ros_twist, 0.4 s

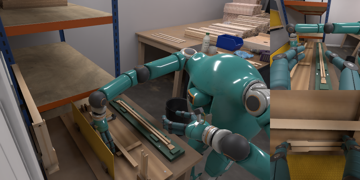R 644 -38 14, 0 0 -100, -30 95 0, 126, tips 0 -82 142, 12 80 143, -12 80 143. L 408 162 235, 25 -95 -17, -97 -25 0, 55, tips 0 37 145, 12 -35 146, -12 -35 146. Base. Camera 753 637 676, -33 -80 -50, -93 38 0

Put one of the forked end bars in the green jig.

right_twist: {linear: {x: -0.002, y: -0.003, z: 0.001}, angular: {x: 0.00, y: 0.00, z: 0.01}}
right_gripper: {position: 0.126}
right_thumb: {thumb_x: 0.000, thumb_y: 0.000, thumb_z: 0.000}
right_index: {index_x: 0.000, index_y: 0.000, index_z: 0.000}
right_middle: {middle_x: 0.000, middle_y: 0.000, middle_z: 0.000}
left_twist: {linear: {x: 0.000, y: 0.000, z: 0.000}, angular: {x: 0.00, y: 0.00, z: 0.00}}
left_gripper: {position: 0.055}
left_thumb: {thumb_x: 0.000, thumb_y: 0.000, thumb_z: 0.000}
left_index: {index_x: 0.000, index_y: 0.000, index_z: 0.000}
left_middle: {middle_x: 0.000, middle_y: 0.000, middle_z: 0.000}
cmd_vel: {linear: {x: 0.000, y: 0.000}, angular: {z: 0.000}}
